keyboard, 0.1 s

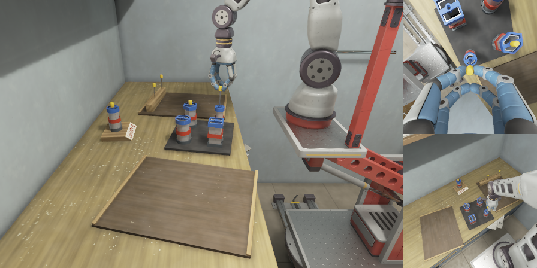R 86 339 1029, 2 100 0, -87 2 49, 9, tips 19 -12 147, 18 13 147, -18 7 144, -18 -5 144. Base. Camera 531, 0 48 88, 100 -1 0

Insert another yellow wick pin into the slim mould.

> f13 x9
